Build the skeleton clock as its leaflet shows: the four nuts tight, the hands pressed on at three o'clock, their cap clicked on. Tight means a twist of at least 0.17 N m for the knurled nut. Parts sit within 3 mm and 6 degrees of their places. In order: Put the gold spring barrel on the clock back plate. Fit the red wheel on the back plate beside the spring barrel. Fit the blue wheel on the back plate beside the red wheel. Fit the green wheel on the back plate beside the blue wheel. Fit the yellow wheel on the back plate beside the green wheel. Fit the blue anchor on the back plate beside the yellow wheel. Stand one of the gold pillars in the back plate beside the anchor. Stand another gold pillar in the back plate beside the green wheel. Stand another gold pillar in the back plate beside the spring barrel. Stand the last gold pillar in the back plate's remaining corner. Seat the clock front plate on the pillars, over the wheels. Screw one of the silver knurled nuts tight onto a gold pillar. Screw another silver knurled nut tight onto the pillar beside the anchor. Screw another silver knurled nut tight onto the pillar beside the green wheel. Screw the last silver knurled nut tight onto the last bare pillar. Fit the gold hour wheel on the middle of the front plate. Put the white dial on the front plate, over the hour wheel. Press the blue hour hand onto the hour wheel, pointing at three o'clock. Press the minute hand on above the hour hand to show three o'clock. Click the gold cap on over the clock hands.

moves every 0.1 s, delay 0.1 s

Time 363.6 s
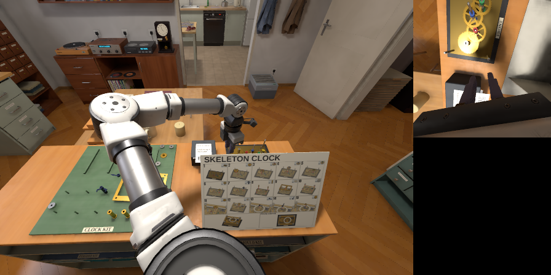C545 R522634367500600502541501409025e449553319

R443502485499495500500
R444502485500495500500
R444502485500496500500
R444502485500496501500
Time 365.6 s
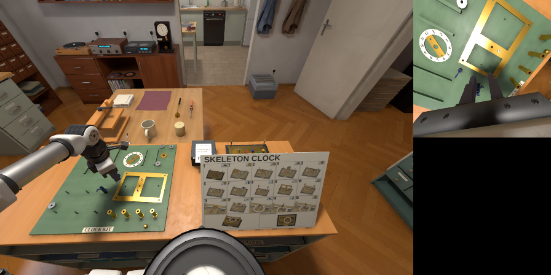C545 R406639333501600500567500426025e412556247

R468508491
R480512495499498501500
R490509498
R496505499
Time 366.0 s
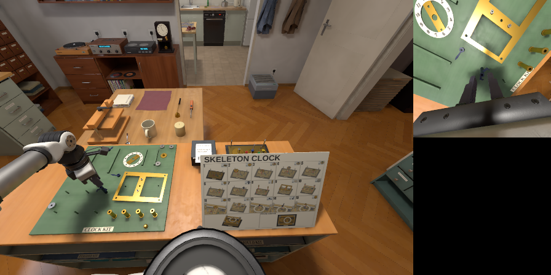C545 R391642329501600500570499429025e411559245

hold
hold
hold
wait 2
R501510499
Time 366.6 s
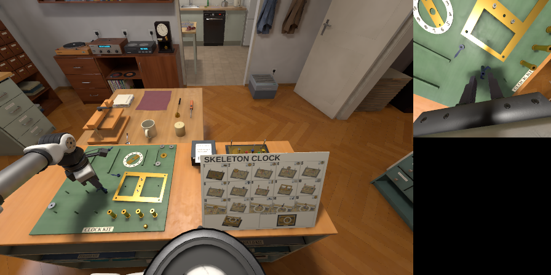C545 R390643329500600500570500429025e411560245

R501519499500500501500
R501521499
R500515500
R500508499
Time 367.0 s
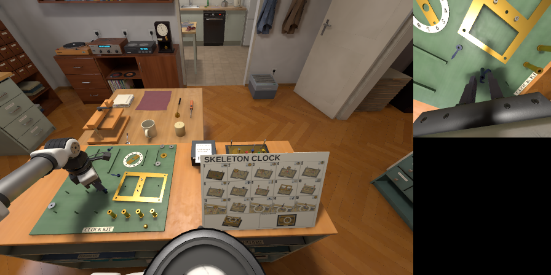C545 R390649328499600499570500429025e411563245

R500503500
hold
hold
R500500500500500500475
hold
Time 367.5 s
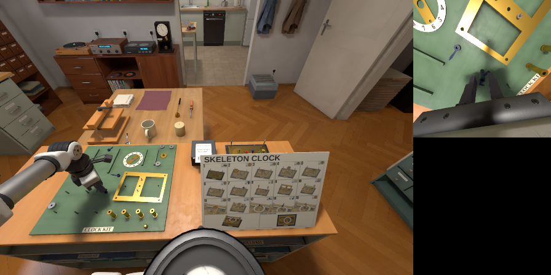C545 R390651328499600500570500429025e410564245

hold
hold
hold
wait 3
R500486500
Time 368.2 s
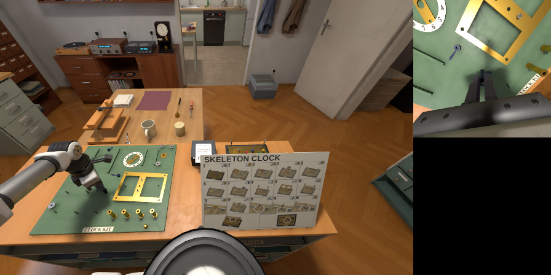C545 R390651328499600500570500429011e410564245

R501471500
R504456502
R509451504
R520452510500500500500
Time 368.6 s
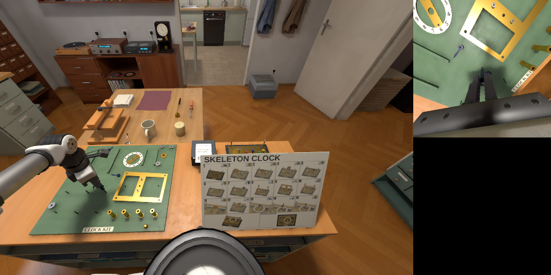C545 R391641329499600500570500429011e412558244

R532460515
R543472520
R549484522e502493516
R551493524e498506518
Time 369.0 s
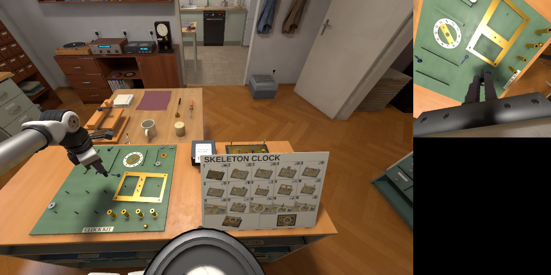C545 R403624334499600500570501429011e414548247

R552500524
R552503525
R552503525
R552503524
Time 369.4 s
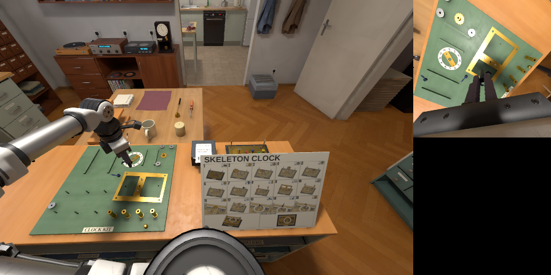C545 R425623345499600500570501429011e414549256

R553504523
R553504523
R553504523
R553504522
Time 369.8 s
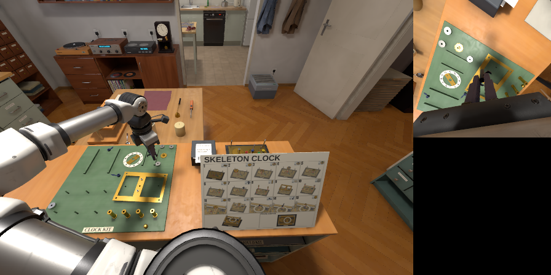C545 R446625355499600500570501429011e417549271

R553504520
R554503519
R555503519
R555504518
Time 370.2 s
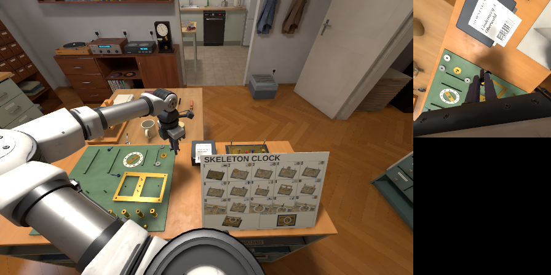C545 R469626363499600500570501429011e424549288

R555504517
R555504516
R555504515
R556504514
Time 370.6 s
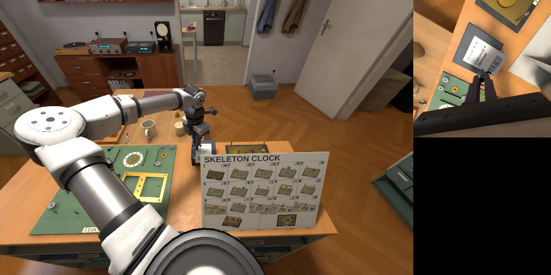C545 R491628371500600500570501429011e434550304

R556503513501500500500
R556503512
R556504511
R557504511
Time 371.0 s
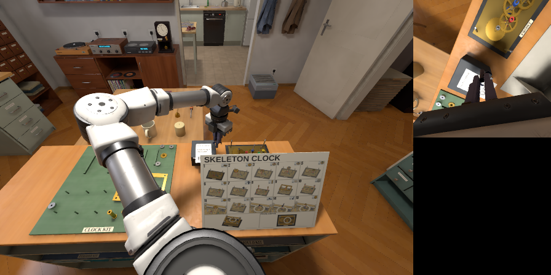C545 R515630376499600501570501429011e448552318

R557504511
R557504510
R556504510
R556504510
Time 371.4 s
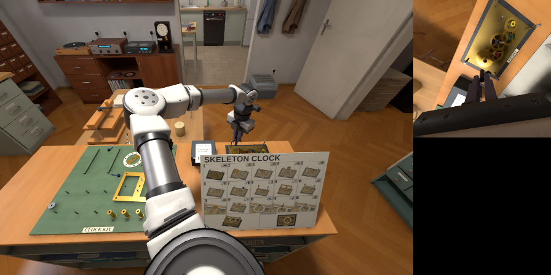C545 R541632381500600501570501429011e471556331

R556504510
R552505509
R545506508
R531511506
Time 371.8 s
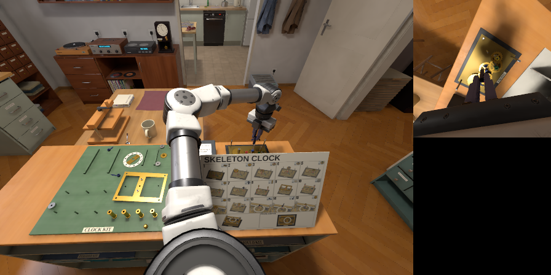C545 R561633385500600501570501429011e487559336

R517514504
R507511502
R502505501
R501501500
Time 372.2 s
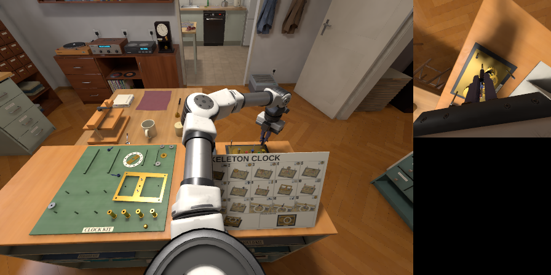C545 R570638387500600502570501429011e496563337

hold
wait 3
R500501500
R500503500
R500505500
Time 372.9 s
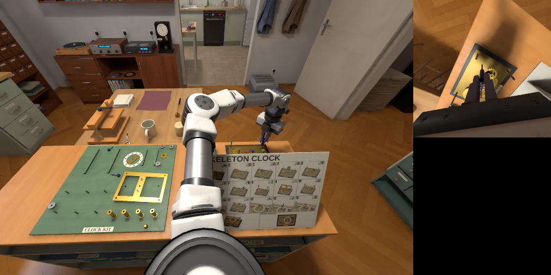C545 R571638387500600502570501429011e496564337

R500506500
R500506500
R500506500
R500506500
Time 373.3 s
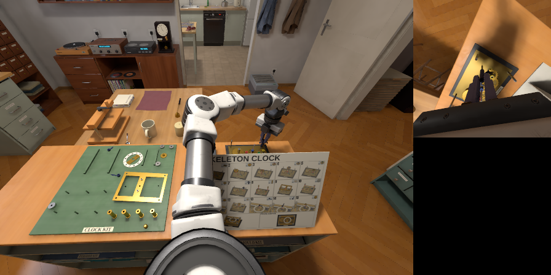C545 R571641387500600502570501429011e496565338

R500506500
R500506500
R500506500
R500506500
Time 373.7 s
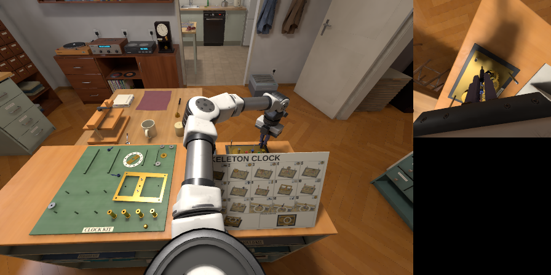C545 R571643387500600502570501429011e496566338

R500506500
R500506501
R500506501
R500506500
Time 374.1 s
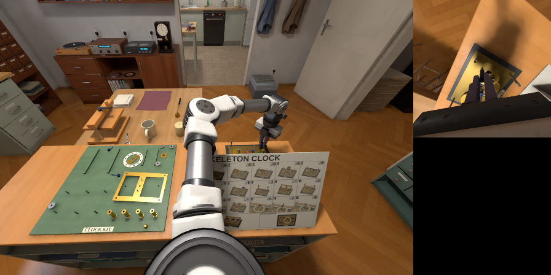C545 R571645387500600502570501429011e497567338

R500506500
R500506500
R500506500
R500505500
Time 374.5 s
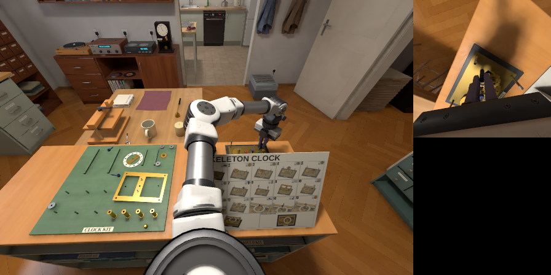C545 R571648387500600502570501429011e497569338

R500505500
R500506500
R500506500
R500504500
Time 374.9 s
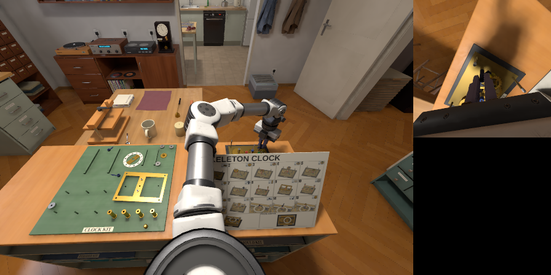C545 R571650387500600502570501429011e497570338

hold
R500500500
hold
hold
hold
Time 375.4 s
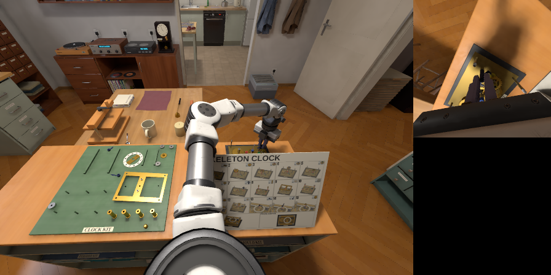C545 R571651387500600502570501429011e497570338

hold
hold
R500500500500500500510
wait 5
R499488500
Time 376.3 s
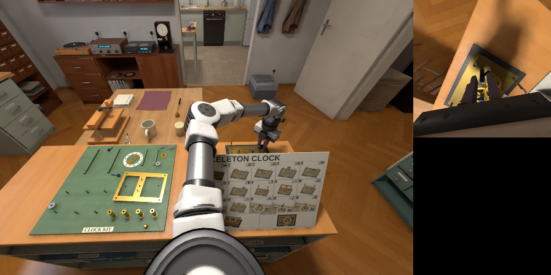C545 R571651387500600502570501429021e497570338

R497474499
R487462497
R476461494500501500500
R461471493
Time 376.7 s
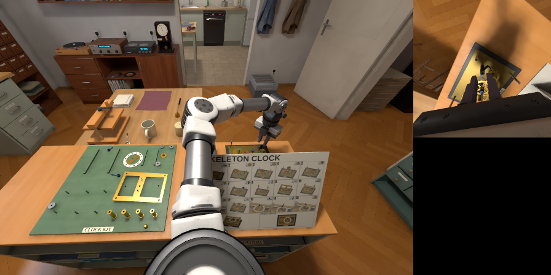C545 R569642386500600502570501429021e494565338

R452483490
R446494489
R446499489
R445502489499501500500
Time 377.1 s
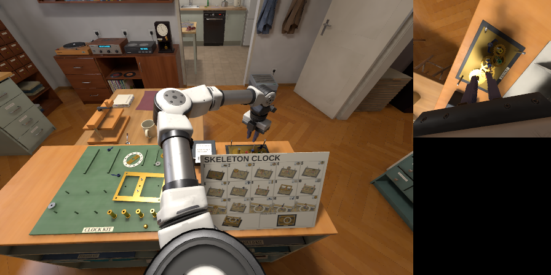C545 R550633383500600502570502428021e476557333

R445503489
R445503489
R446502488
R446502486
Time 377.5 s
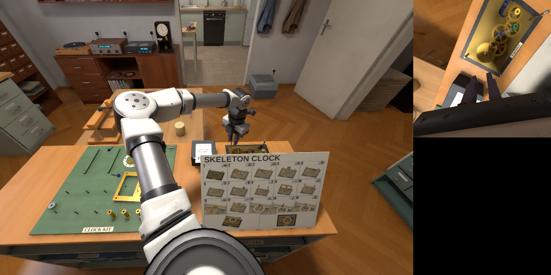C545 R525634377500600502569501428021e453555322

R447502484
R448502482499501500500
R449502479
R450502476
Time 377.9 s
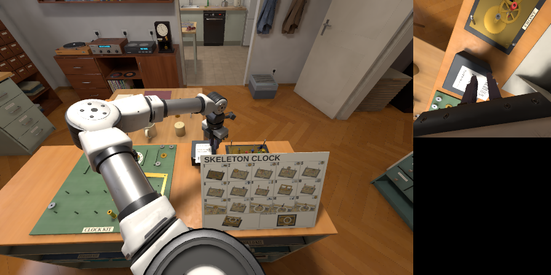C545 R506635372500600501569501427021e441553312

R452502473
R454502470
R457503466500501500500
R460503462
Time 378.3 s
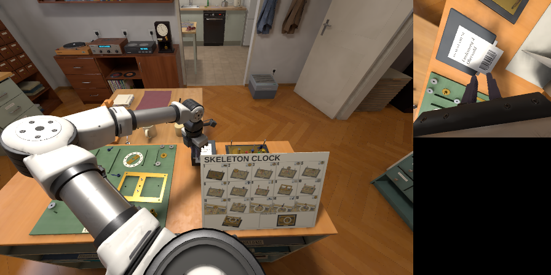C545 R483636359500600501568501427021e425551291

R463502459
R466502457
R469502454e482506446
R472502452e484511443
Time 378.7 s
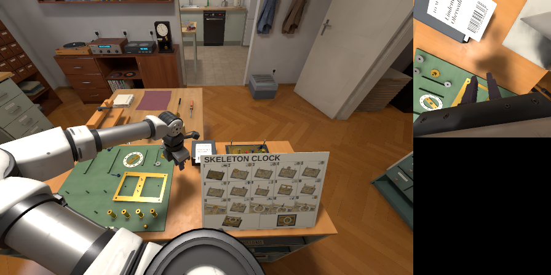C545 R470637344500600501568501426021e418549275

R473502451499501501500e489505441
R474502452
R475503452
R477503456
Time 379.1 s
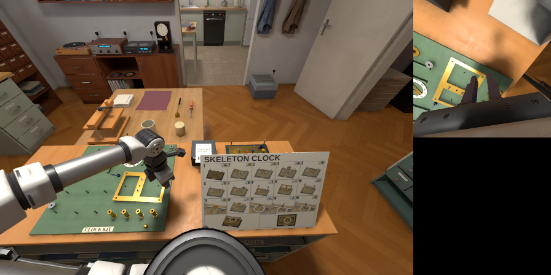C545 R457638321499600500567501426021e414550244

R480505461
R486508473
R491511484
R496509493500501500500
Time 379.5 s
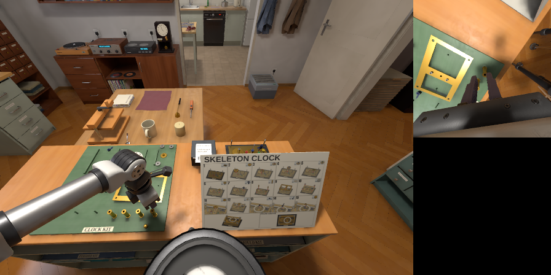C545 R450640308500600500567500426021e415550231

R498505497
hold
hold
hold
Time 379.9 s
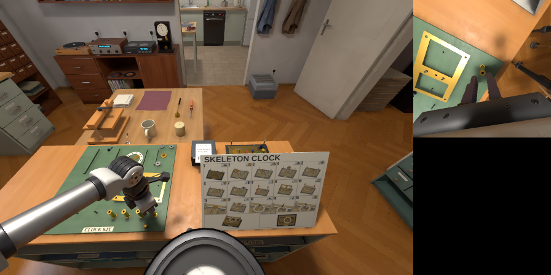C545 R449643305500600500566500425021e416551228

R500500500
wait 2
R501512500500500500507
R501523500
R501526500500500501500
R500520500
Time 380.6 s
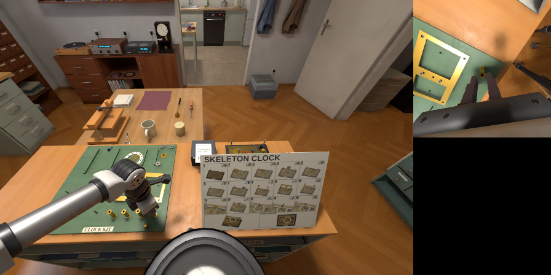C545 R449647305499600500566500425021e414554230

R500511499
hold
R500500500
hold
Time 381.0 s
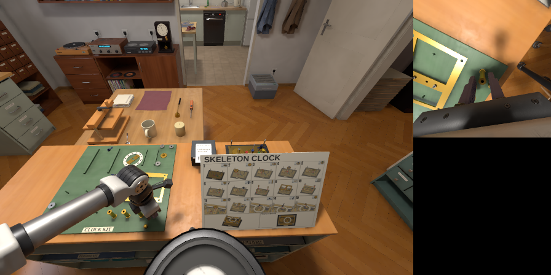C545 R449653305498600500566501425028e413556232

hold
hold
R500500500500500500472
hold
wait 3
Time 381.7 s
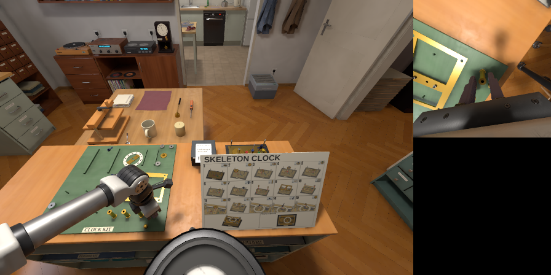C545 R449653305498600500566501425015e413557232

hold
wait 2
R500486500
R501472500
R502458503e507479491
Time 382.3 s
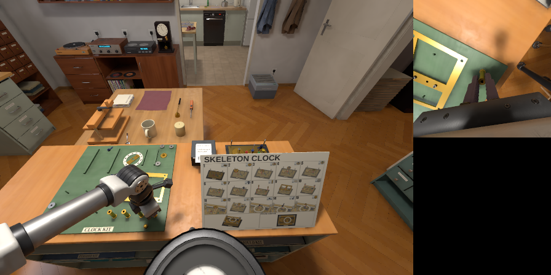C545 R449651305499600500566501425015e414555231

R505452508e504492493
R510452519e499496508
R515459530500501499500
R520471541
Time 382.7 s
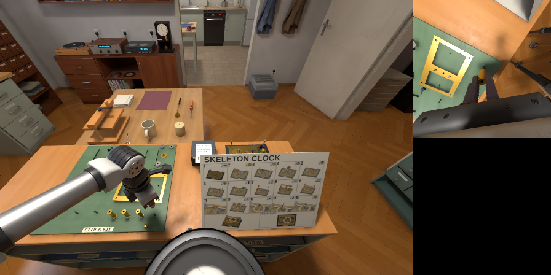C545 R452632309499600501567501425015e415550230

R524483547500501500500
R526492550
R527497551500501500500
R528501551
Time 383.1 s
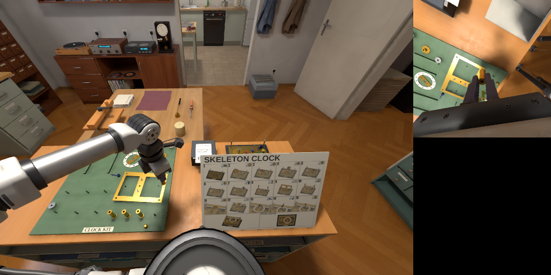C545 R461624327499600500566501424015e415547252

R529503550501502500500
R532503547
R536503544
R540503541501501500500
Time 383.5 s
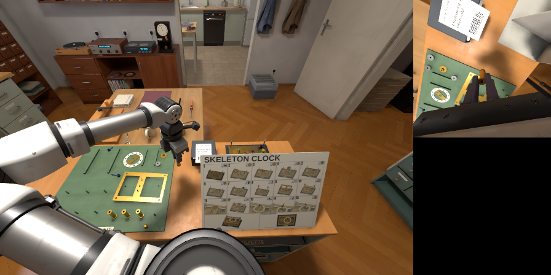C545 R473625348499600500564501423015e419548278

R542503539
R545503535
R547503532501501500500
R549503529
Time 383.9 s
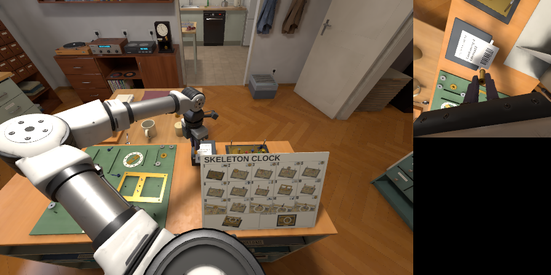C545 R490626364499600501563501423015e430550299

R550503527501501499500
R552503524
R553503521501501500500
R554503518
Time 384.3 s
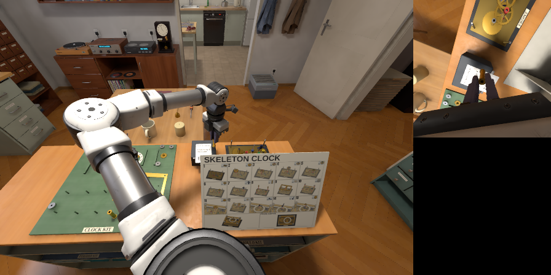C545 R511627376499600501562502422015e445553316

R554502517501501500500
R555502516
R555503515500501500500
R556504514500502500500
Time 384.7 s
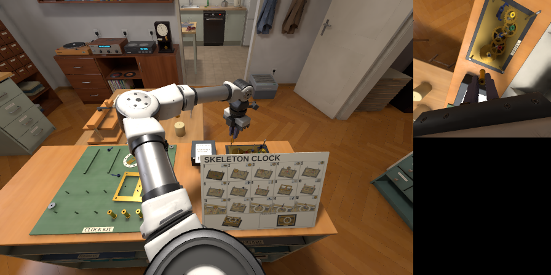C545 R534628383499600502561502421015e463556328

R556503515
R555502515
R554503515501501499500
R550504513
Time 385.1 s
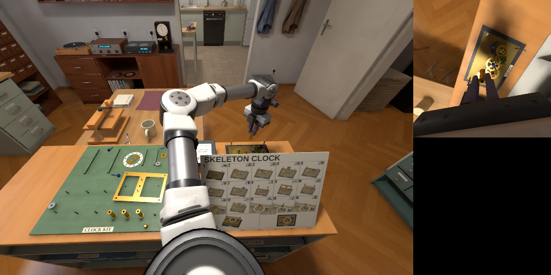C545 R560629390499600502560502420015e490561337

R544506512501501500500
R530510509
R517513506
R506511503
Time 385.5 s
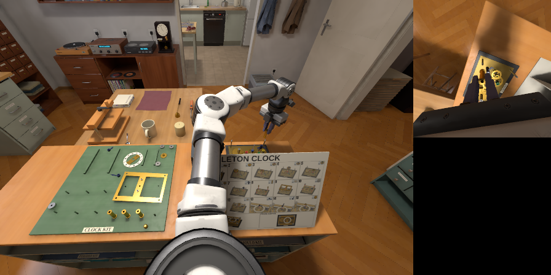C545 R575632394499600502559503419015e505566338

R502505501
R500501500
hold
hold
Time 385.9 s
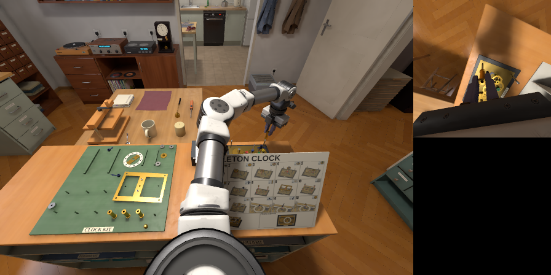C545 R577634395499600503559503419015e506566338

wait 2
R500501500
R500504500
R499506500
R500506500
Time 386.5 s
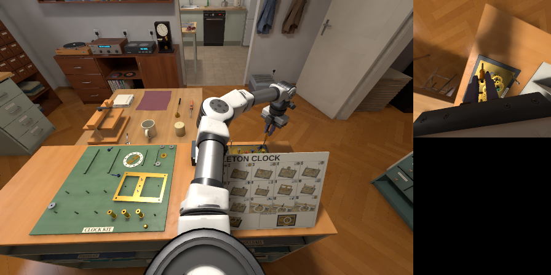C545 R577635395499600503559503419015e506567338

R500506500
R500507500
R500500500
hold
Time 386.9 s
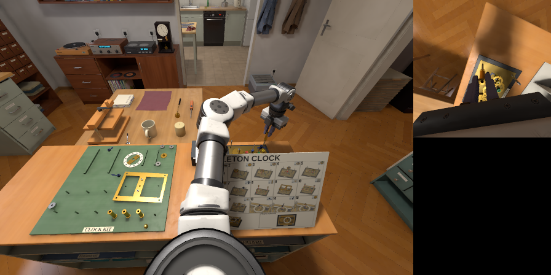C545 R577637395499600503559503419015e506568338

hold
hold
hold
hold
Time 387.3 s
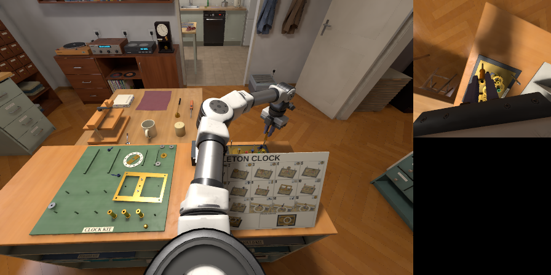C545 R576636395499600503559503419015e506567338

hold
R500500500500500501500
R501500500500500502500
R501501499
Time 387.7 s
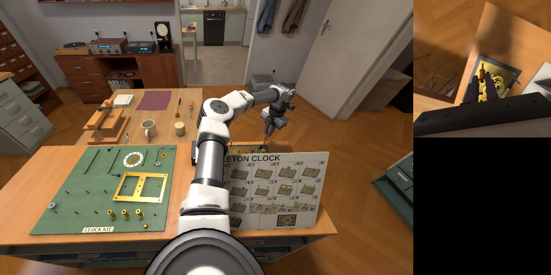C545 R576636395498600503559503419015e506567338

hold
R499501500
R499503501
R500505501
